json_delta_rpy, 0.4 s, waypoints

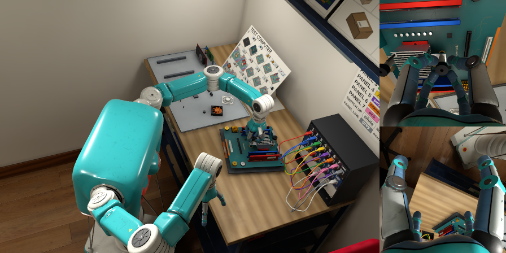R 367 -177 242, 0 0 -100, -24 97 0, 126, tips 0 -73 123, 72 0 123, 0 72 123, -72 0 123. L 534 299 95, -1 0 -100, -52 -86 1, 25, tips 0 19 123, 18 0 123, 0 -19 122, -20 0 124. Base. Camera 388 -826 1326, -9 67 -73, 98 19 5

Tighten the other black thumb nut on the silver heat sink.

{"right": {"position": {"x": 0.0, "y": 0.6, "z": -0.3}, "ring": {"ring_x": 0.1, "ring_y": 0.0, "ring_z": 0.0}}, "left": {"position": {"x": -0.2, "y": 3.2, "z": -1.7}, "rotation": {"roll": 0.4, "pitch": -0.3, "yaw": 52.1}, "thumb": {"thumb_x": 0.0, "thumb_y": 0.2, "thumb_z": 0.0}, "index": {"index_x": 1.6, "index_y": 0.0, "index_z": 0.3}, "middle": {"middle_x": 0.0, "middle_y": -0.4, "middle_z": 0.2}, "ring": {"ring_x": -0.1, "ring_y": 0.0, "ring_z": 0.2}}}
